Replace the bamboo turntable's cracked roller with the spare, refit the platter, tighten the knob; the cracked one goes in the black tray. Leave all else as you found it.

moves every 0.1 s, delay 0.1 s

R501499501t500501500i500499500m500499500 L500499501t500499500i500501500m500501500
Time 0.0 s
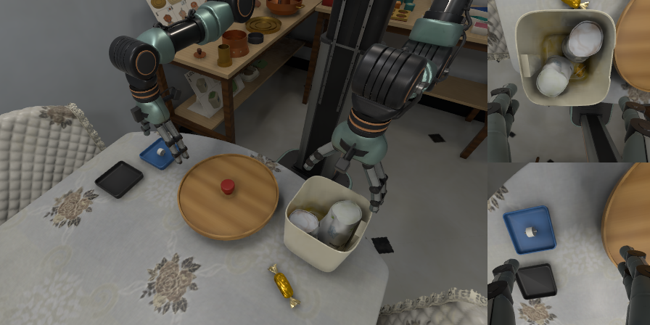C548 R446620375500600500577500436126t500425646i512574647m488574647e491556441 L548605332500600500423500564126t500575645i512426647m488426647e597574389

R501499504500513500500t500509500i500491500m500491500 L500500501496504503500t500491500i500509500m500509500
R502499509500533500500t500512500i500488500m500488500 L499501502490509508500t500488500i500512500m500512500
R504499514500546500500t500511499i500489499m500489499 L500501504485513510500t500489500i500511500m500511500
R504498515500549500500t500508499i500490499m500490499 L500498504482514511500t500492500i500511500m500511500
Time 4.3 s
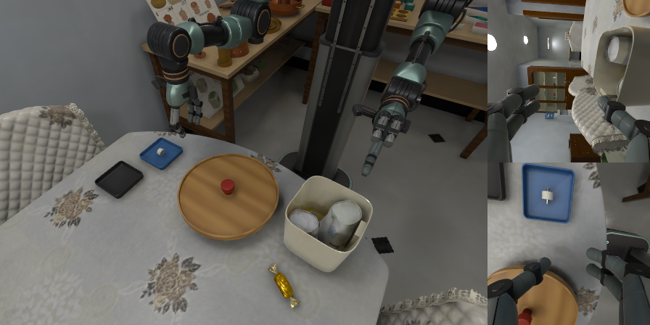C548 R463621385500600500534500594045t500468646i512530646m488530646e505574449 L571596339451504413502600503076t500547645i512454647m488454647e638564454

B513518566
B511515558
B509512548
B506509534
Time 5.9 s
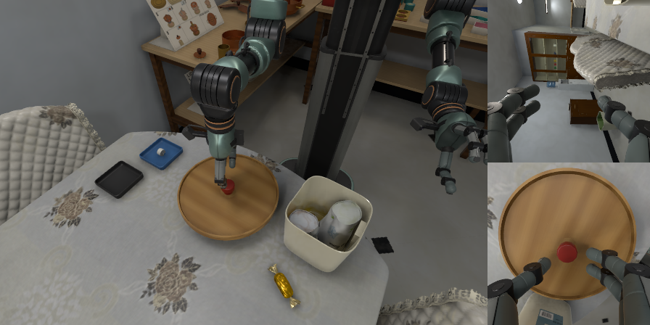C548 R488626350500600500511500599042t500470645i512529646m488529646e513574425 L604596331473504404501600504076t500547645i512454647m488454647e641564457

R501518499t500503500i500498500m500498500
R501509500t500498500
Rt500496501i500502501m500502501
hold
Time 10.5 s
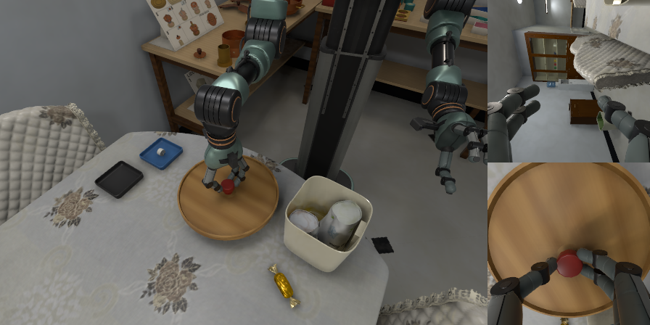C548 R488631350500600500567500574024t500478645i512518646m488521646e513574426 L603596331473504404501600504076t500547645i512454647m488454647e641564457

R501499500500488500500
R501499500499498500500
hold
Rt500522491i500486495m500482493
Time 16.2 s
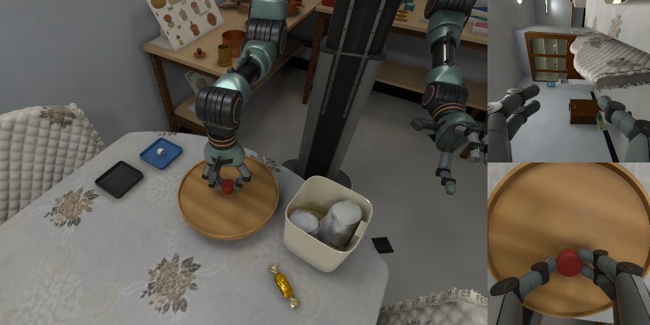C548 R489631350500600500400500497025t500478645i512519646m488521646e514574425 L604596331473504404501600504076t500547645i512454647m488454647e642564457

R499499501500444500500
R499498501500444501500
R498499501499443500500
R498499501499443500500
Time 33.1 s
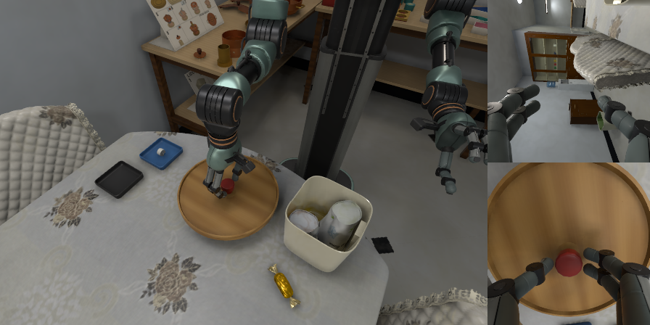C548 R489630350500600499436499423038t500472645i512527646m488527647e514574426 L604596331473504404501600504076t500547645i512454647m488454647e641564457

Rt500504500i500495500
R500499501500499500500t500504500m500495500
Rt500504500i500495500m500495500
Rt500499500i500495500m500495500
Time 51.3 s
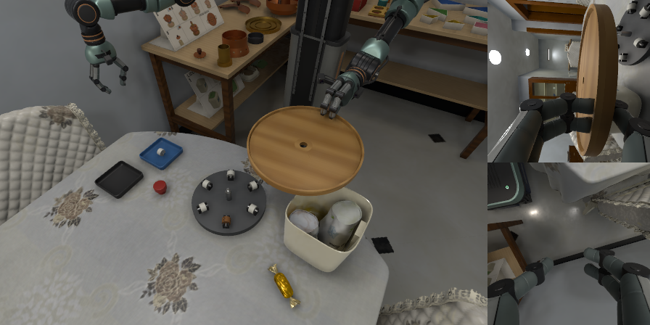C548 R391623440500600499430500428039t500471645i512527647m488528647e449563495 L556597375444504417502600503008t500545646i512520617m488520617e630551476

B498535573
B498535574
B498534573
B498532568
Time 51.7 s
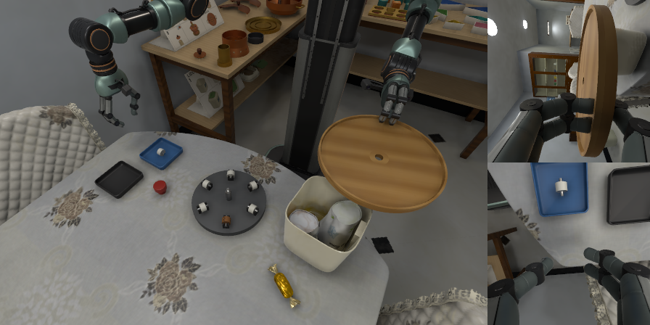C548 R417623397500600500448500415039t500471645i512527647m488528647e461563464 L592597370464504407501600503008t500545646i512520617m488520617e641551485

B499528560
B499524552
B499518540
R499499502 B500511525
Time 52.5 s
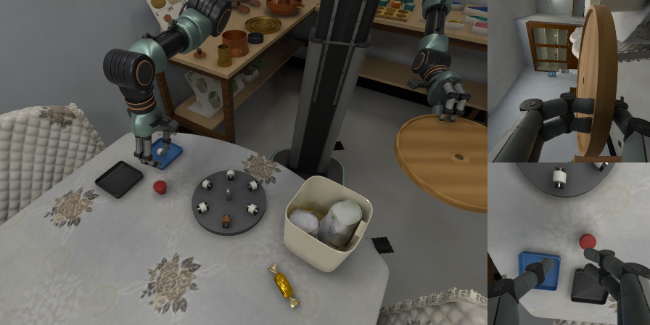C548 R444623369500600500464500407039t500471645i512527647m488528647e475563442 L620597373481504402500600504008t500545646i512520617m488520617e649551494

hold
hold
R515498490497508498500t500503500i500498500m500497500
R528499479495515495500t500505499i500496499m500496499
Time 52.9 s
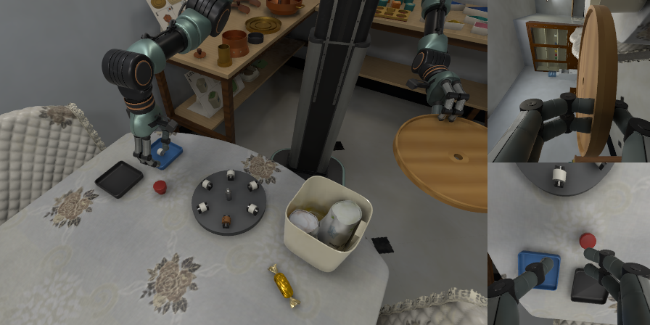C548 R446623367501600498459499409038t500472645i512527647m488527647e476564441 L620597373481504402500600504008t500545646i512520617m488520617e649551494

R536499471493520494500t500502500i500498500m500498500
R540499467491523494500t500506499i500495499m500495499
R544499466490524495500t500499501i500500501m500500501
R544499467489524495500
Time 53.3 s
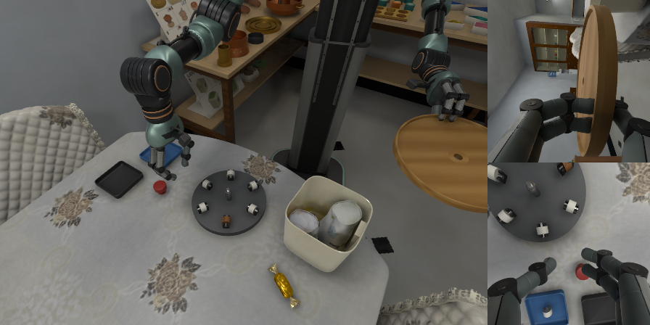C548 R462623353507599485433493426029t500477645i512523646m488523646e485566437 L620597372481504402500600504008t500545646i512520617m488520617e649551494

R544499467489524496500
R543500467489524497500i500501500m500501500
R542503467489523498500
R540508469489523499500
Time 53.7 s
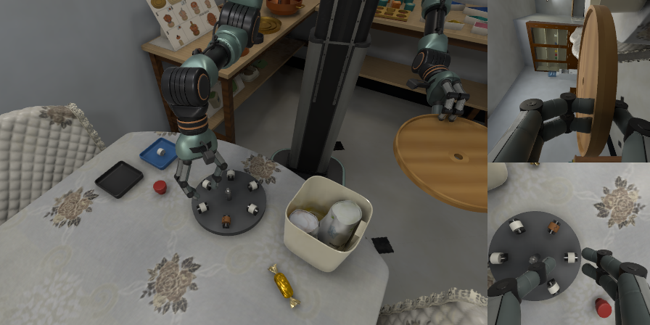C548 R483624336502594466409487460034t500474646i512525647m488525647e500570433 L621597373481504402500600504008t500545646i512520617m488520617e649551494

R526516480491518500500
R514523491493512500500
R504517499496506500500
hold
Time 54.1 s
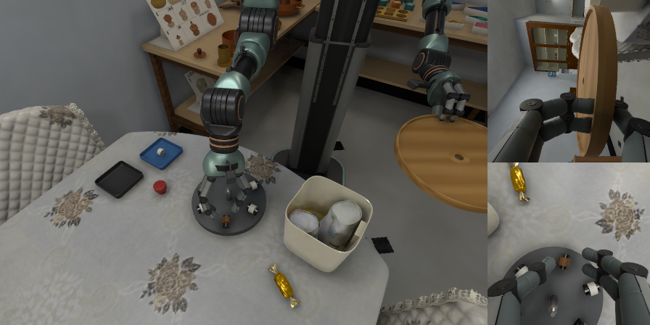C548 R488631331496591459404485476034t500474646i512525647m488525647e509571433 L621597372481504402500600504008t500545646i512520617m488520617e649551494

hold
hold
hold
hold
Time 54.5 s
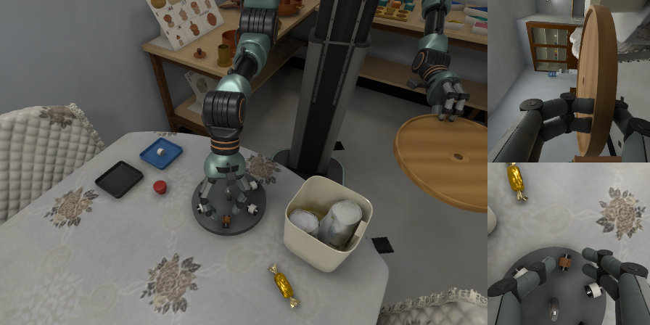C548 R488631332496591458404485476034t500474646i512525647m488525647e509571433 L621597373481504402500600504008t500545646i512520617m488520617e649551494

R499499501
R498499501
hold
hold
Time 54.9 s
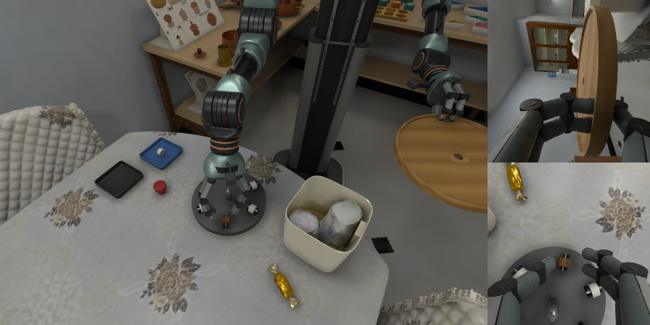C548 R488631332496591458404485476034t500474646i512525647m488525647e509571433 L621597373481504402500600504008t500545646i512520617m488520617e649551494

hold
R502511499
R503523497
R503525498500499500500
R501517500
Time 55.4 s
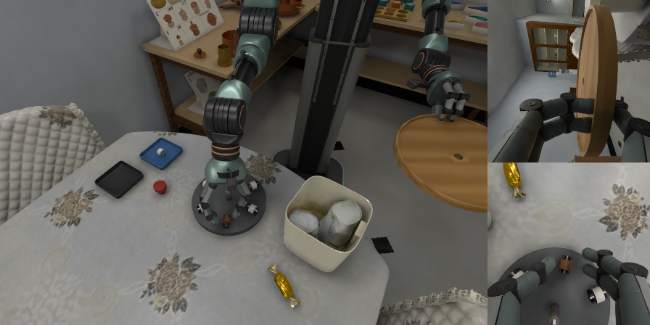C548 R488638331496591458404485476034t500474646i512525647m488525647e509570431 L621597373481504402500600504008t500545646i512520617m488520617e649551494

R500508501
R500502502
hold
hold
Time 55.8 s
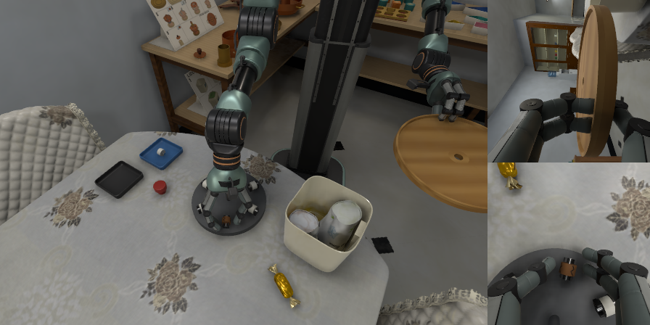C548 R489641330496591458404485475034t500474646i512525647m488525647e509569430 L621597373481504402500600504008t500545646i512520617m488520617e649551494

Rt500504500i500495500m500495500
R501499502t500505500m500494500
Rt500505500i500495500
Rt500505500i500495500m500494500
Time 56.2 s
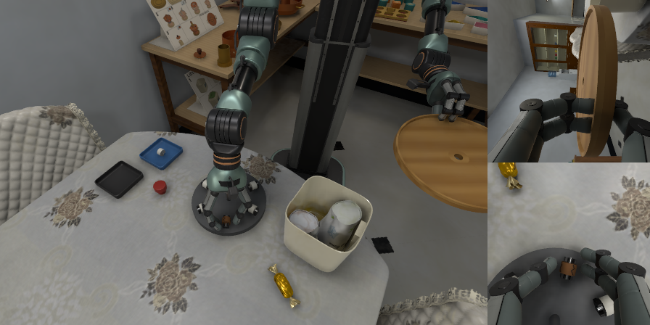C548 R489642331496591458404485475025t500478646i512521647m488520647e509570431 L621597373481504402500600504008t500545646i512520617m488520617e649551494

Rt500505500i500495500m500495500
Rt500504499i500496499m500496499
Rt500509496i500493497m500492497
Rt500509496i500493497m500492497
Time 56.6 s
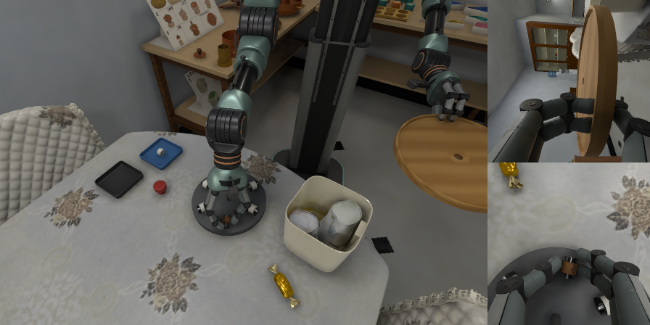C548 R489641331496591458404485475017t500483645i512516646m488517647e509570431 L621597373481504402500600504008t500545646i512520617m488520617e649551494

R500495501t500507497i500496498
R500490501t500508497i500496499m500490496
R500481501t500508497
R500475501t500509497i500497499m500489496
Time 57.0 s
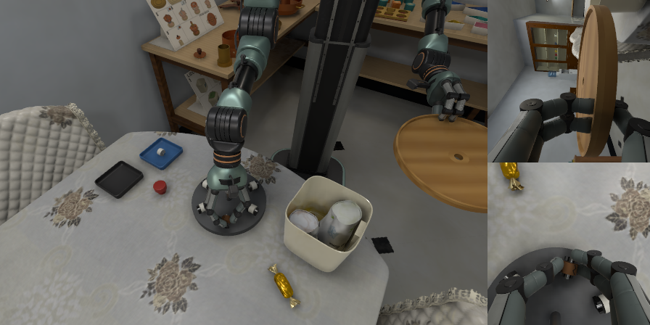C548 R489639331496591458404485475011t500485644i512510644m488517647e509570432 L621597373481504402500600504008t500545646i512520617m488520617e649551494

R500481501i500498500
Ri500499500
R500499501t500507498i500500501
Rt500505499i500502501m500491498
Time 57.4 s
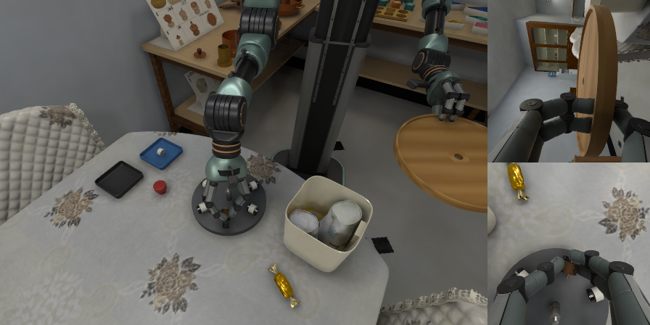C548 R489633331496591458404485475010t500486644i512508644m488517647e509570432 L621597373481504402500600504008t500545646i512520617m488520617e649551494

R499497501t500504499i500503501m500492498
R492486505500503500500t500502499i500503501m500493498
R483476509500505500500t500501499i500504501m500494498
R469479516500507500500t500501500i500504501m500495498
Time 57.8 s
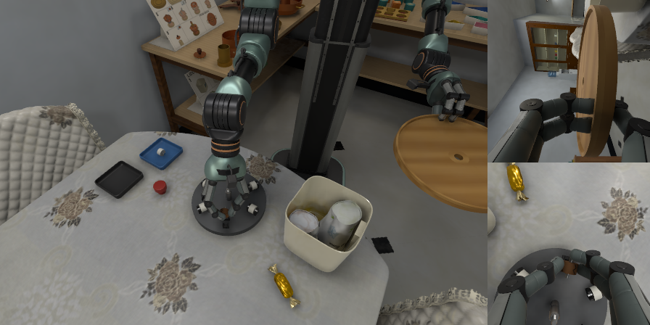C548 R487629332495591458404485478012t500485645i512511645m488517647e508571434 L621597372481504402500600504008t500545646i512520617m488520617e649551494

R458490521500508500500t500501500
R451497523500508500500t500503499i500501500m500494498
R450498523500508500500t500505498i500499500
R451498523500508500500i500498500
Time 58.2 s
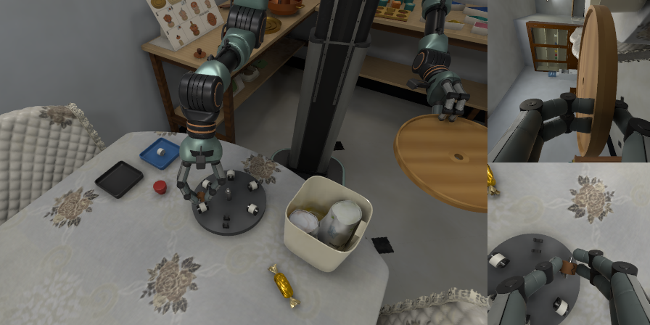C548 R466625341490591459402485490014t500484645i512513645m488516647e495571441 L621597373481504402500600504008t500545646i512520617m488520617e649551494

R452499524500508500500t500505498m500494498
R452499523500508500500
R453499523500508500500
R453499523500508501500t500504499
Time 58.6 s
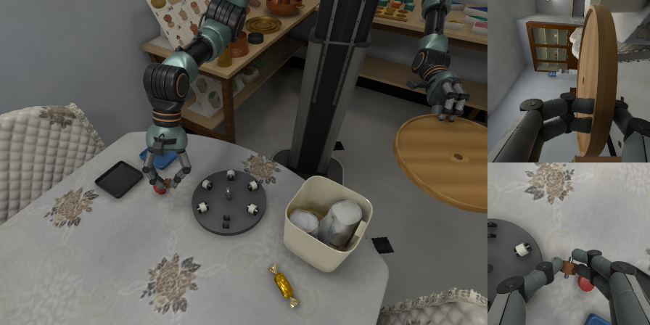C548 R445625351485591461401485502013t500484645i512512645m488516647e481568448 L621597373481504402500600504008t500545646i512520617m488520617e649551494

R452499523500508501500
R453499523500508500500
R452501523500508500500i500501500
R454508522500508500500t500503499m500495499
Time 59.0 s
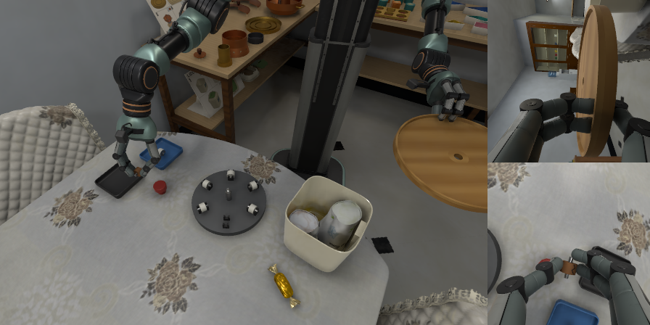C548 R426626359481591463402485512013t500484645i512512645m488516647e470563453 L620597373481504402500600504008t500545646i512520617m488520617e649551494

R458515520500508501500
R469525516500508501500
R480532510500507501500
R492529505500504500500m500494498
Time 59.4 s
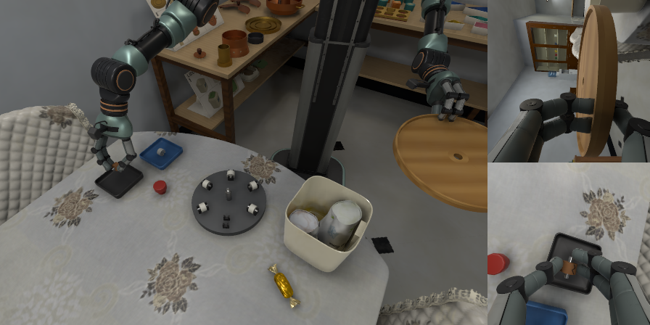C548 R410635367477591466404484524014t500484645i512512645m488517647e467560449 L620597373481504402500600504008t500545646i512520617m488520617e649551494

R499521502500502500500
R501513501
R501508501
R501503500m500495498
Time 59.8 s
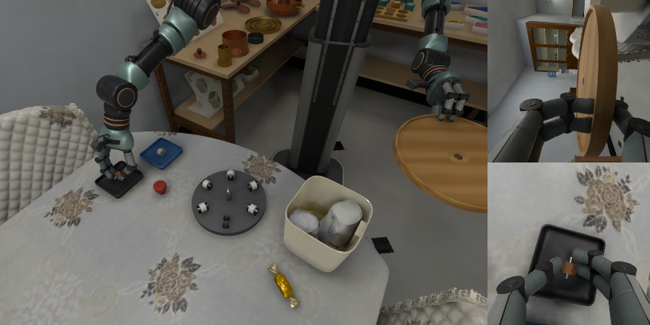C548 R409644368476591467405485526013t500484645i512512645m488517647e469559444 L620597373481504402500600504008t500545646i512520617m488520617e649551494

R501500501
hold
hold
Rt500502499m500496499
Rt500501500m500499500
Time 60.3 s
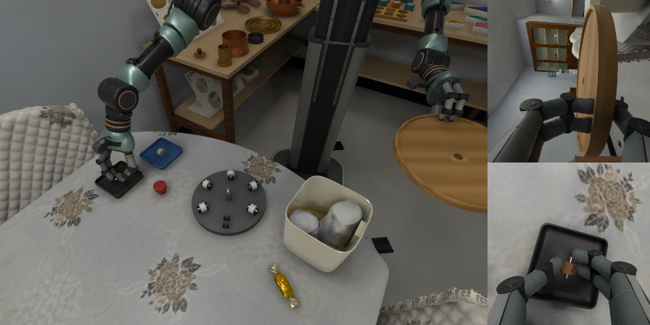C548 R409644368476591467405484526014t500484645i512512645m488517647e469559444 L620597373481504402500600504008t500545646i512520617m488520617e649551494

Rt500499500i500501500m500501500
Rt500498500i500503500m500502500
Rt500497500i500504500m500503500
Rt500496500i500505500m500504500
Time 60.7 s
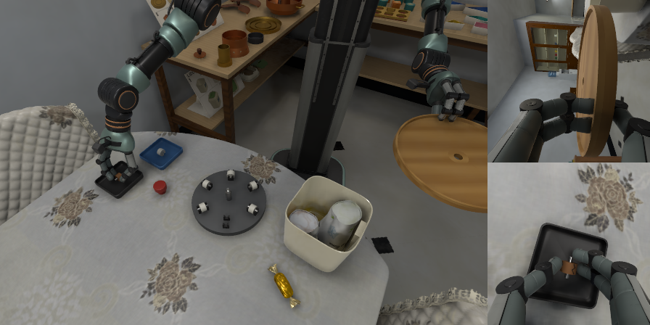C548 R409644368476591467405484526017t500482645i512514645m488518647e469559444 L620597373481504402500600504008t500545646i512520617m488520617e649551494

Rt500493500i500509501m500507500
Rt500494500i500508501
Ri500506501
Rt500498500m500501499
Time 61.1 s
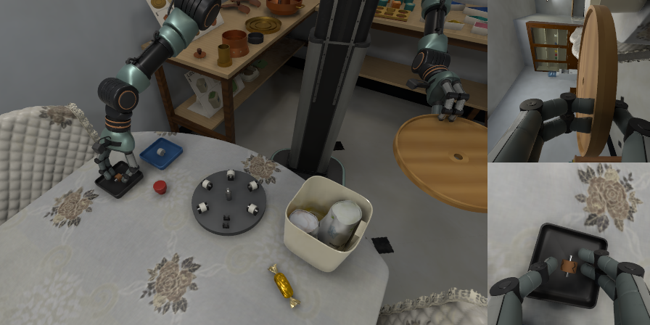C548 R409644368476591467405484526031t500475645i512522646m488525647e469559444 L620597373481504402500600504008t500545646i512520617m488520617e649551494

hold
Ri500501500
R500497501
R500489501
R502480502499497500500
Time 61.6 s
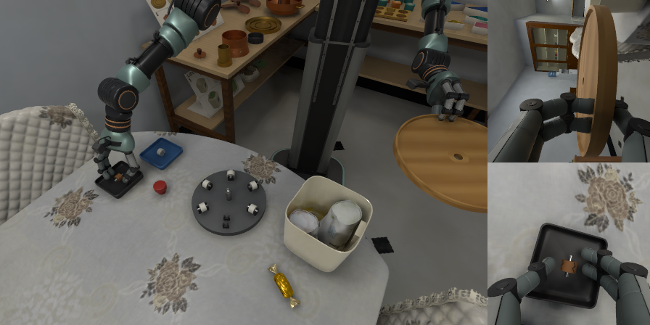C548 R409644368476591467405484526034t500474645i512525646m488525646e468560445 L620597373481504402500600504008t500545646i512520617m488520617e649551494

R507472508499482500500
R513470516500465500500
R520478523500456500500
R527489529500453500500
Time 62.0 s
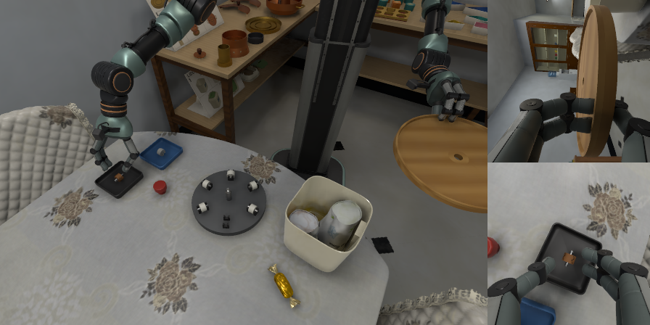C548 R413633372488591460402484493034t500474645i512525646m488525646e462558460 L620597373481503402500600503008t500545646i512520617m488520617e649551494

R530496531500454499500
R531498531500453499500
R531499531500452499500
R530500530500454499500
